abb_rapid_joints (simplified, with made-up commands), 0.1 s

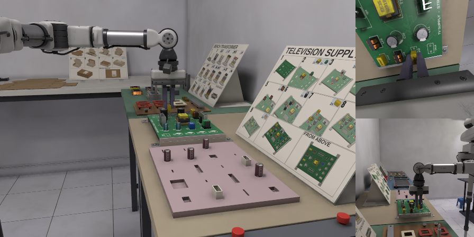R joints -89 90 91 89 89 89 78, 638 395 63, 0 -1 -100, -98 -21 0, 11. Torso joints 613. Base. Camera 659 -623 279, 1 97 -25, 100 -1 0
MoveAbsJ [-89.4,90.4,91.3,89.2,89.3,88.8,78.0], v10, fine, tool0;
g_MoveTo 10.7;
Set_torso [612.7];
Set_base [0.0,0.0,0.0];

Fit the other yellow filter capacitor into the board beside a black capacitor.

MoveAbsJ [-89.3,89.6,92.2,89.2,90.1,87.9,78.2], v80, fine, tool0;
g_MoveTo 0.0;
Set_base [0.0,0.1,0.0];
